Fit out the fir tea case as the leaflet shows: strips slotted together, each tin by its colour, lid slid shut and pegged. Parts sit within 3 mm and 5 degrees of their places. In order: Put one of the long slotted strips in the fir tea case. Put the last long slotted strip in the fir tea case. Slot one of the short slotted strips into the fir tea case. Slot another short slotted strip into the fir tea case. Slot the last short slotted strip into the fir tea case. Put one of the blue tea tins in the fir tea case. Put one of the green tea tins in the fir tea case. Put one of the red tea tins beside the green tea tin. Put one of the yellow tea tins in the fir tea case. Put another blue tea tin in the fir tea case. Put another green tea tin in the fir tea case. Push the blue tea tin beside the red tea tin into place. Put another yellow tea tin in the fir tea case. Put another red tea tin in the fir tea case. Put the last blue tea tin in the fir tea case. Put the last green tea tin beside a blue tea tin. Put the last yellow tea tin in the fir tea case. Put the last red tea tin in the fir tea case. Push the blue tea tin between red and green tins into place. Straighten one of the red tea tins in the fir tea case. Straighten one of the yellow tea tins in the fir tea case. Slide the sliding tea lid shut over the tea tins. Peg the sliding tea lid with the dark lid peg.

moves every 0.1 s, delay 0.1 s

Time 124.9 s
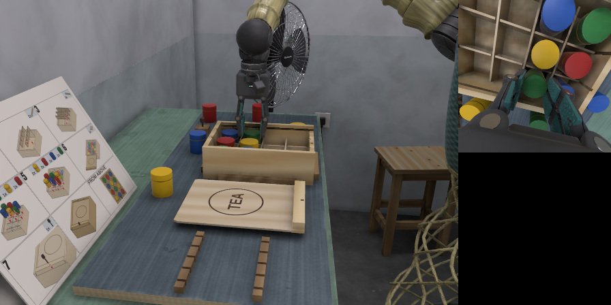C522 R515593520500600500401500514044e561473613

hold
hold
R500500499500500500510
R500500499500500500506
hold
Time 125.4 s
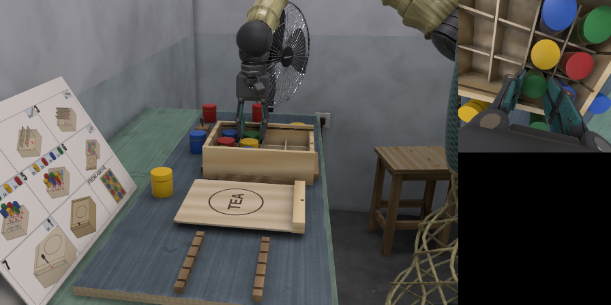C522 R515593520500600500401500514046e561474613

hold
hold
hold
hold
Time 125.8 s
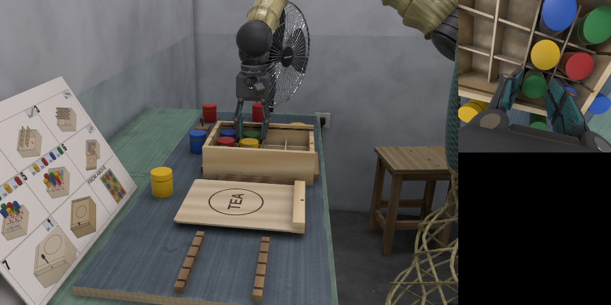C522 R515593520500600500401500514049e561474613

hold
R501493500
R500487500500500500507
R496482500
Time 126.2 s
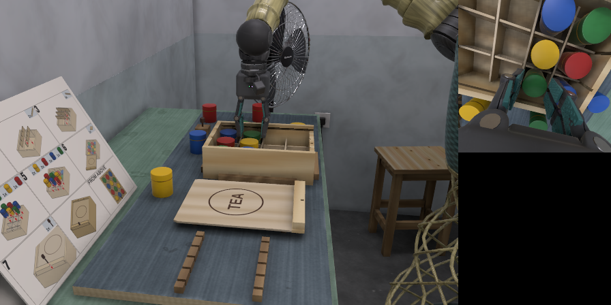C522 R515592520500600500401500514050e561473613

R490481501e505498504
R480484503e501502502
R471489506e497503499
R472493505
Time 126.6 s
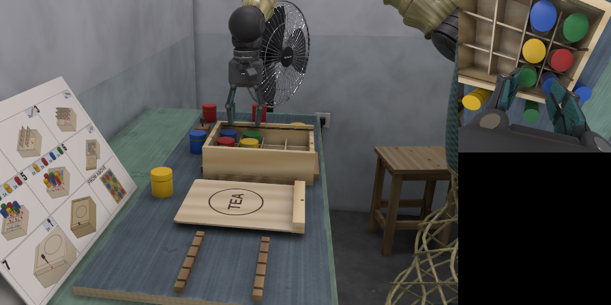C522 R509584521500600500401500514057e563472614

R478495503500500500500
R486496502
R493497501
hold
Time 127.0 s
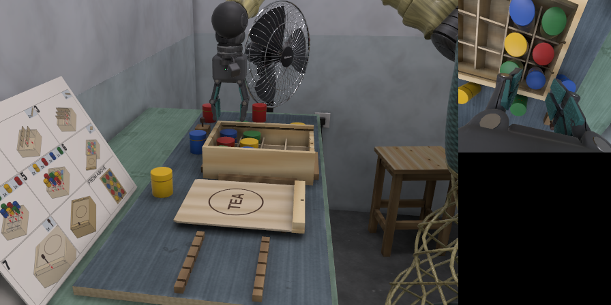C522 R500583523500600499401500514057e561473613

R499499500
hold
hold
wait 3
R503503498500500500460
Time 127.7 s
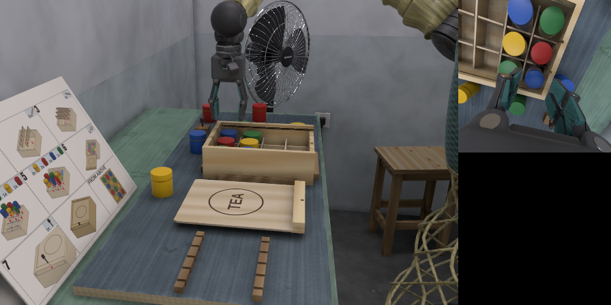C522 R500582523500600500401500514057e561473613

R505507496500500500460
R503512497500500500460
R501515498500500500462e494507498
R500516499e494508499
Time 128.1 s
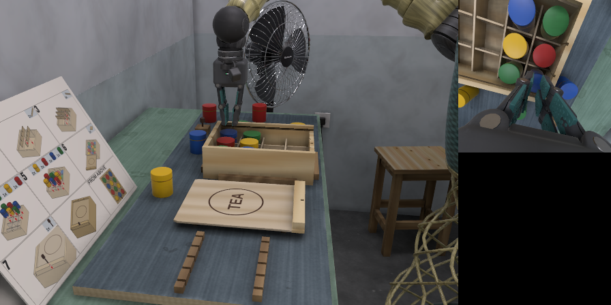C522 R501586522500600500401500514011e560473612

R500513500e495506499
R500509500e497504499
R501506499e498503499
R501505499
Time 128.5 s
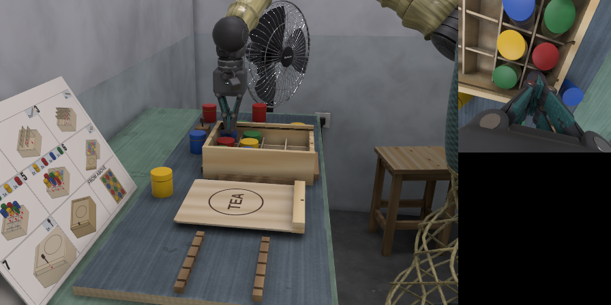C522 R501591522500600499401500514000e558476611

R500504500
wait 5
R501501499
hold
R502501498
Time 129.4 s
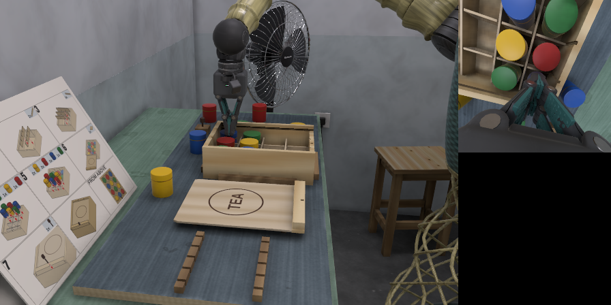C522 R501592522500600500401500514000e558476611

hold
R502501498
R502501498
hold
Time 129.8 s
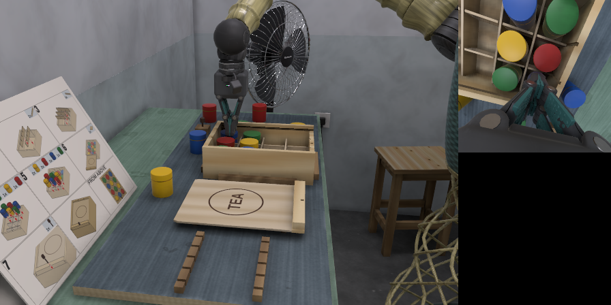C522 R501592521500600500401500514000e558476611

hold
R501498499
R501494499
R501486499
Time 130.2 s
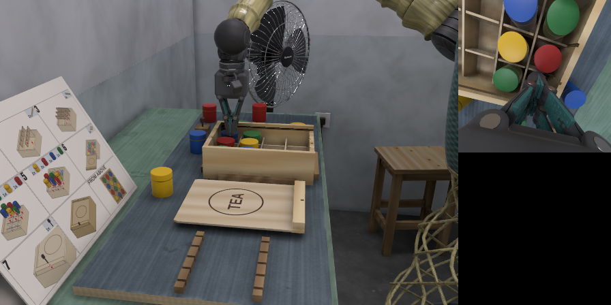C522 R502592521500600500401500514000e558476610

R500480499500500500540
R500478499500500500540e506494504
R501480500500500500540e506495504
R500486500500500500536e505496502
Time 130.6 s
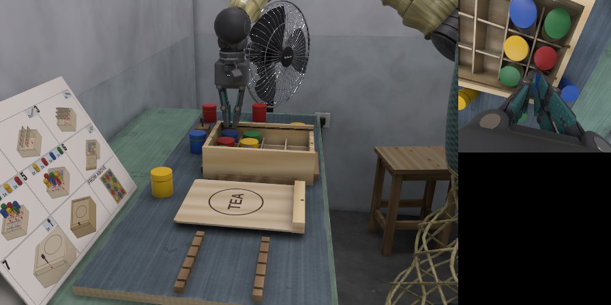C522 R502585521500600499401500514022e560473612

R500492500e502498500
R500496499e500499500
hold
hold
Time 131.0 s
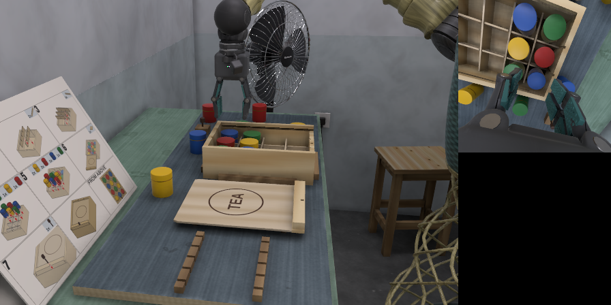C522 R502581521500600499401500514058e562472613

hold
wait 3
R496499495500499500500
R491498488500498500500
R482497477501495500500
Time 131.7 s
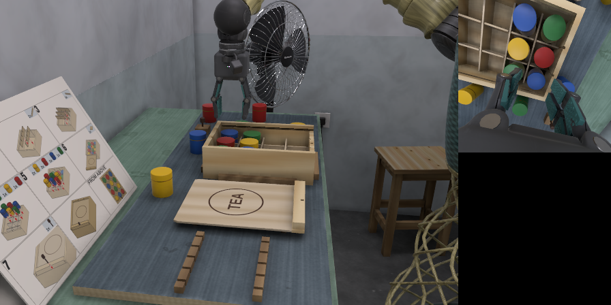C522 R501580520500600499401500514058e561472612

R475498468501493500500e477502468
R469499461500491500500e473507463
R466500458500490500500e473508460
R466500457500490500500e474509458
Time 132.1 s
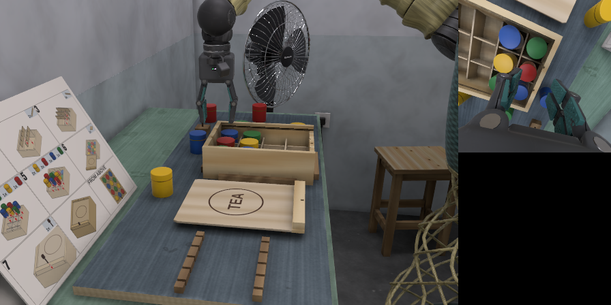C522 R491580508500600500400500504058e552473599

R466500456499491501500e475511458
R465499457499490501500e477512458
R465500458500490501500e478514456
R467504459500491501500e479518457
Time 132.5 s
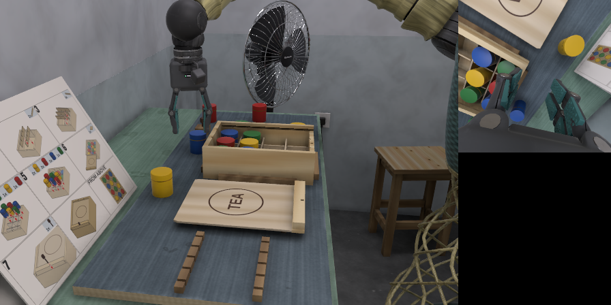C522 R476580489501600500401501489058e541477580

R471509463500492501500
R478512473499494501500
R487514484499496501500
R494511494
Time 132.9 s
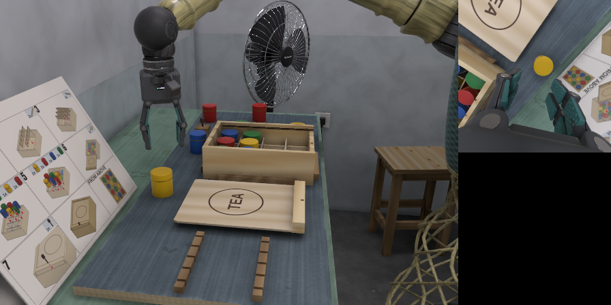C522 R464583473501600500403501477058e533485563

R498507499
hold
hold
hold
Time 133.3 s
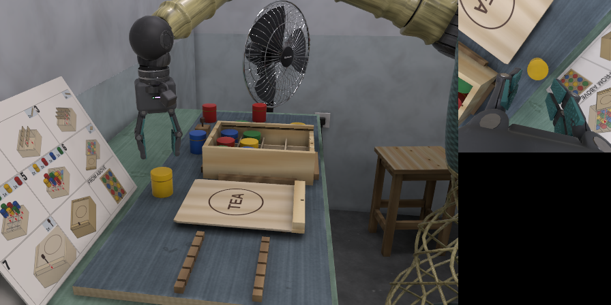C522 R462587472500600500403500476058e532487560

R500500500
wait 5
R500500501
hold
hold
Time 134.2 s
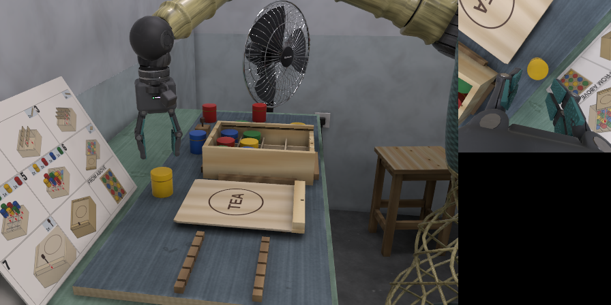C522 R462587472500600500403500476058e532487560

hold
R500504500
R500509500
R500516500
R500519500e496510499
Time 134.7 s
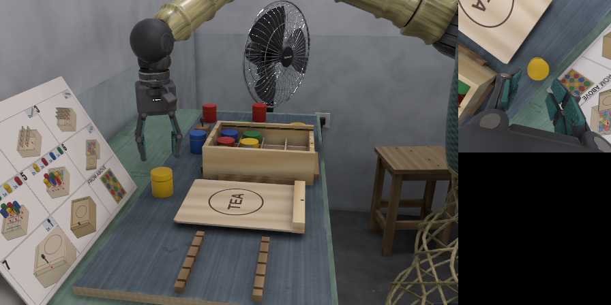C522 R462589472500600500403500476058e532488560

R500517500e496511500
R500514500
R500509500
R501504500
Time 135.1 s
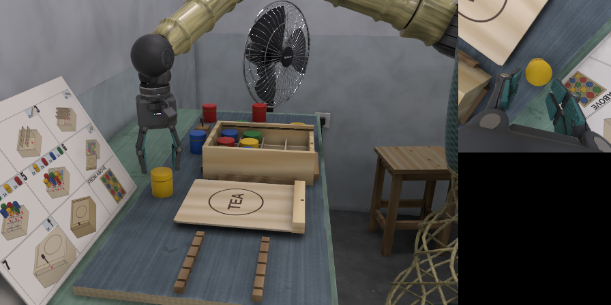C522 R462596472500600500403500476058e530492560

R501501500
R500500500
R500500499501500500460
R500500499501500500460
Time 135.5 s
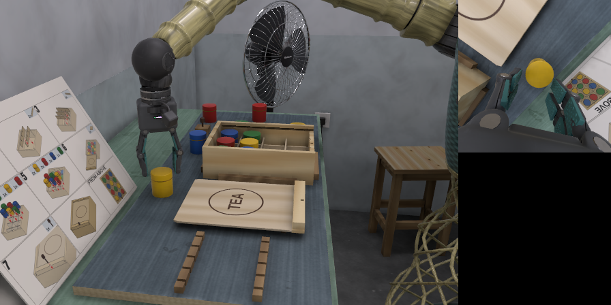C522 R462597473500600500403500476058e530492560

R500500499500500500460
R500500500500500500460
R500499501500500500490
R501499500500500500490
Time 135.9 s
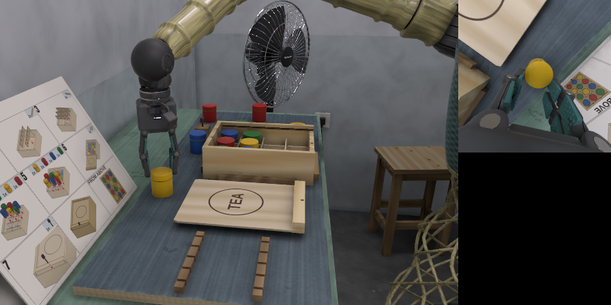C522 R462597472500600500403500476045e530492559

R501500500500500500490
hold
hold
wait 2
R500493499
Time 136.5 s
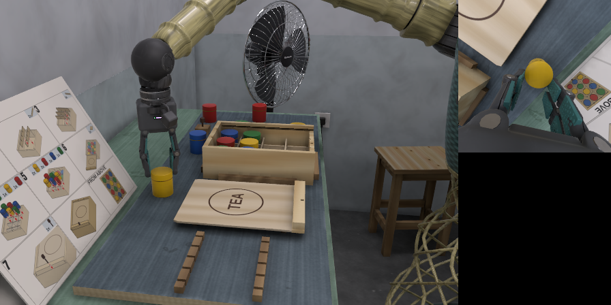C522 R462597472500600500403500476045e530492559

R500484499
R501472500e505488505
R502463500e507484507
R505457501500499500500e509480507
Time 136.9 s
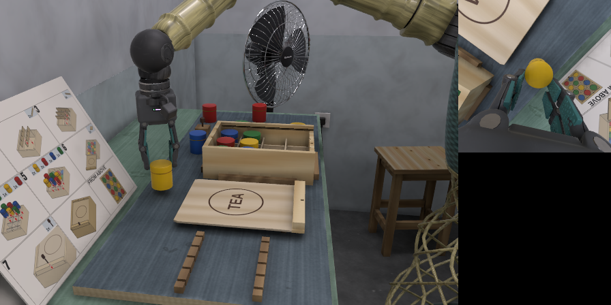C522 R462591472500600500403500476045e531489560

R511457503500498500500e512477510
R526465507500496500500e515476519
R541477510500494500500e517477527
R550488512500492499500e517481531
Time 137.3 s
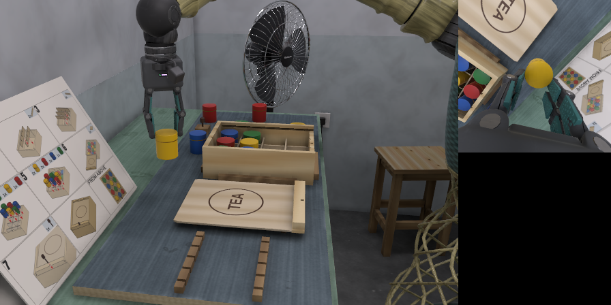C522 R467574474499600500404499473045e537479566

R553496513500492499500e516485531
R553500514500492499500e516488530
R554501514501492499500e516489528
R555500514501492499500e516491526
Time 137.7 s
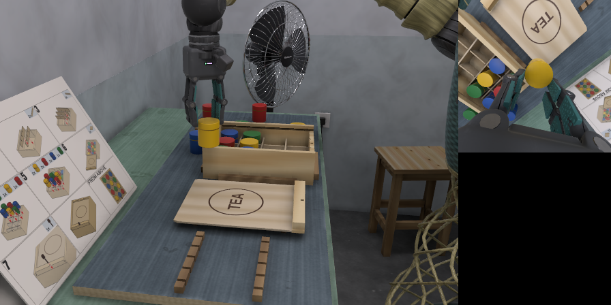C522 R490571480499600499408499461045e544472579

R555500513500492499500e517491526
R554501513500492498500e516493524
R554501513500492498500e515494523
R553503513500492499500e514495521
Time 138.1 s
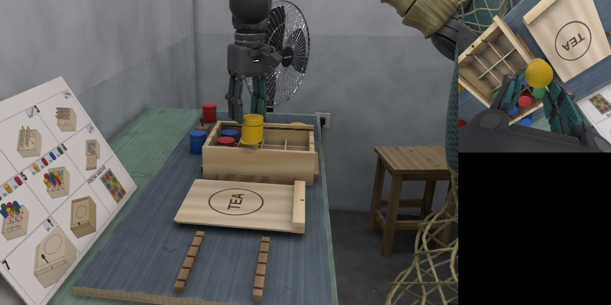C522 R513570486499600500413499451045e551467591

R549504512501493499500e512496517
R537506509501495499500
R524508506500496499500
R513508503
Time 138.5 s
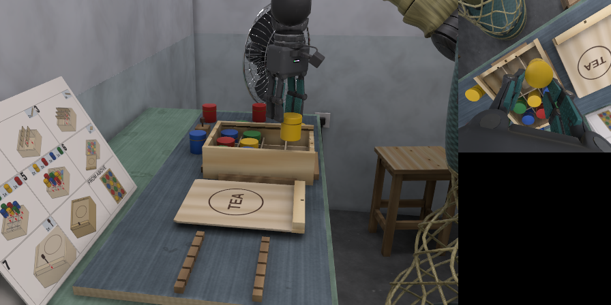C522 R533572491499600500418499442045e557465598

R506506501
hold
hold
hold
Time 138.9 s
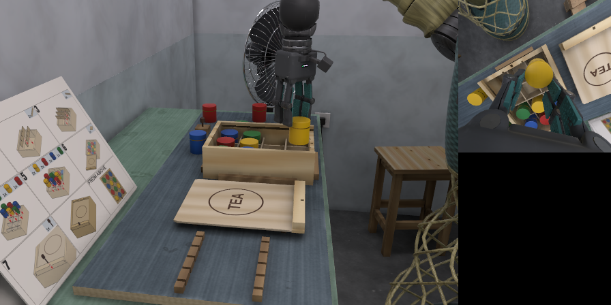C522 R537574492500600500420500440045e557466599

R500500500
hold
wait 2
R500505499
R499512499500500499500
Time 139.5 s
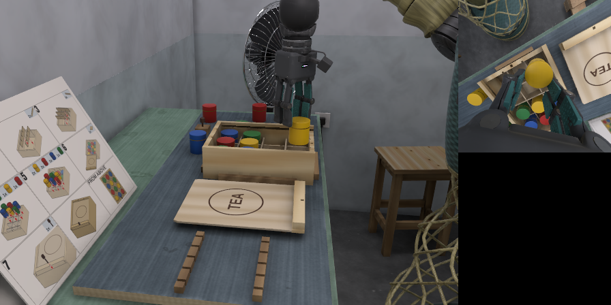C522 R537575492500600500420500441045e557466599

R499521499e490512497
R499527499
R500530500
R501530500
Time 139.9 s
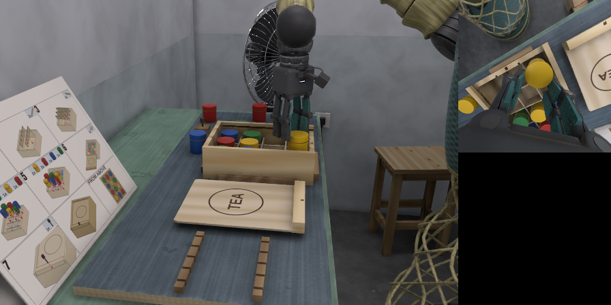C522 R536585492501600500420501441045e553470597

R501523500e491511496
R500516499
R500510500
R500506500
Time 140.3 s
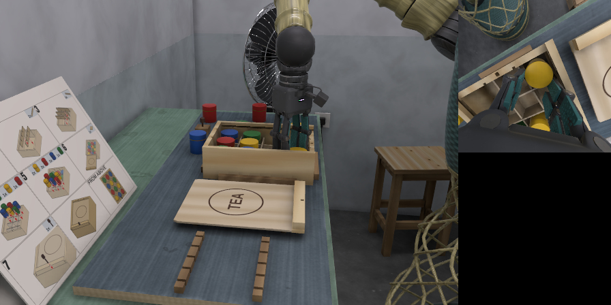C522 R536594492501600500420501441045e549474594

hold
hold
R500501499500500500510
R500501499500500500506
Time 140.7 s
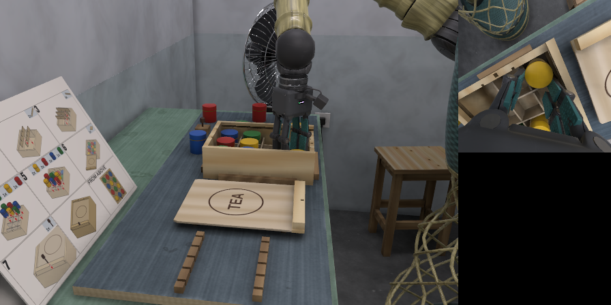C522 R537595492501600500420501441045e549474594

hold
hold
hold
hold
R501494500
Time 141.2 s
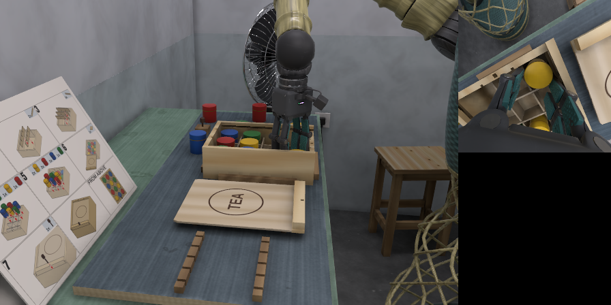C522 R536595492501600500420501440051e548474594

R501487500
R501479500
R499473502500500500506e511491510
R494473511500502500500e514495520
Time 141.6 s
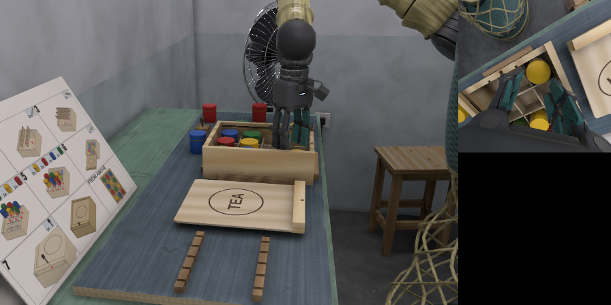C522 R537588492501600500420500440051e551472595

R487477523500505500500
R481485535500508500500
R476492542500510500500e520508536
R475498544500511500500e519512536
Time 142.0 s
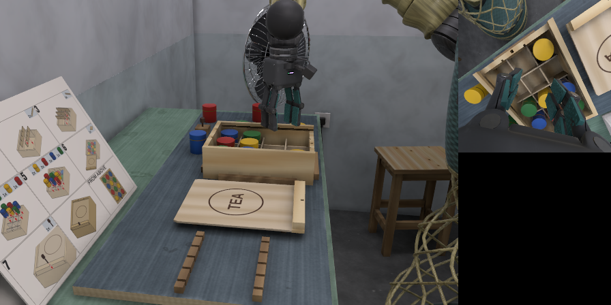C522 R530580503501600499415500448057e558470606

R475500545501511500500e519512533
R475500546501511500500e519512530
R475499545501511500500e518512528
R474500545501511501500e517512526
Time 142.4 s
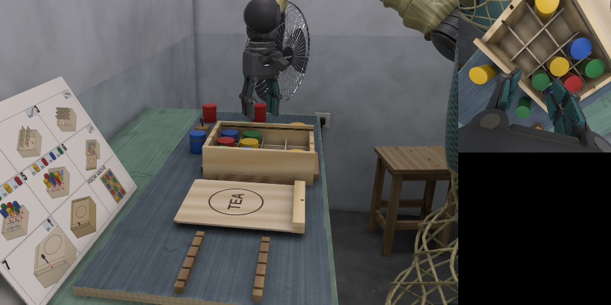C522 R519580523501600499407500463057e567476622

R474501545501510501500e517512524
R475500545501510500500e516512521
R475499545501511500500e515512519
R474499545501511500500e514510517
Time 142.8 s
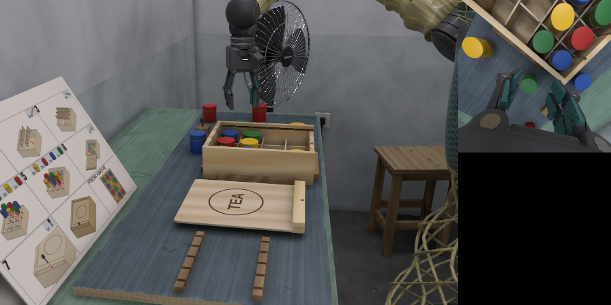C522 R507580543501600499402501478057e574482633

R474500546501511501500e512511515
R474499545501511501500e511511514
R475499545501511500500e509509511
R475500544501510500500e507508509
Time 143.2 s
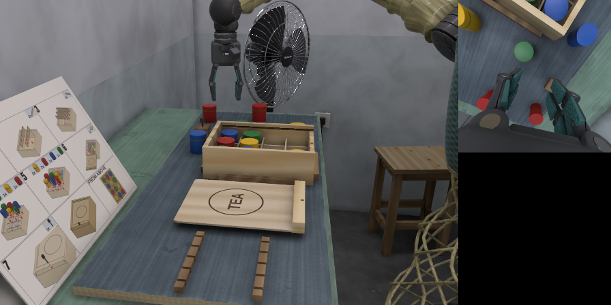C522 R496580562501600499400501494057e580487640

R474501544501510501500e505508507
R476504542501510501500e503508505
R479508537501509500500e500508503
R485511526501507500500
